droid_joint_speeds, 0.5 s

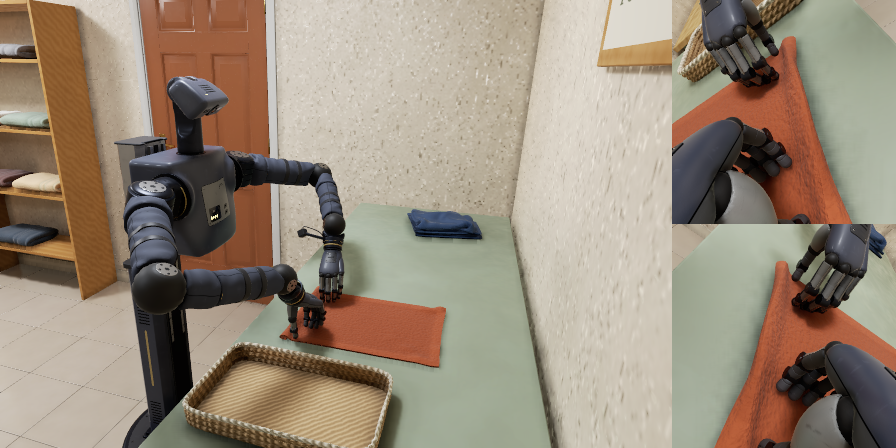R joints 73 54 -98 117 79 -39 -16, 416 -106 17, 1 0 -100, 22 97 0, 46, tips 15 16 125, 21 78 125, 4 77 125, -13 78 121, -27 80 109. L joints 75 52 -101 115 83 -38 -19, 421 103 17, 0 0 -100, -20 98 0, 46, tips 15 -16 124, 21 -78 126, 4 -78 126, -13 -78 122, -27 -80 109. Torso joints 665. Base. Camera 783 -1121 691, -25 91 -33, 96 27 2

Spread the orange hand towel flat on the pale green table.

[0.00, 0.00, 0.00, 0.00, 0.00, 0.00, 0.00, 0.51, 0.000, 0.000, 0.000, 0.000, 0.000, 0.000, 0.000, 0.003, 0.000, 0.000, 0.000, 0.000, 0.000, 0.000, 0.000, 0.00, 0.00, 0.00, 0.00, 0.00, 0.00, 0.00, 0.51, 0.000, 0.003, 0.002, 0.000, 0.003, -0.002, 0.000, 0.000, 0.000, 0.000, 0.000, 0.000, 0.000, 0.000, 0.000, 0.000, -0.031, 0.000, 0.000]
